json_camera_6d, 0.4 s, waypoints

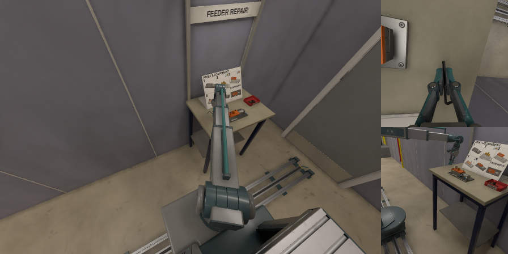R 206 -101 1081, -6 82 57, -78 32 -53, 3. Base. Camera 1679, 0 -64 -77
{"arm": {"position": [0.206, -0.101, 1.081], "rotation": [0.620, 0.479, -0.622, -0.783, 0.320, -0.534], "gripper": 0.003}, "base": [0.000, 0.000, 0.000]}

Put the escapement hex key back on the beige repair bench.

{"arm": {"position": [0.204, -0.075, 1.109], "rotation": [0.587, 0.483, -0.650, -0.808, 0.311, -0.500], "gripper": 0.000}, "base": [0.000, 0.000, -0.001]}
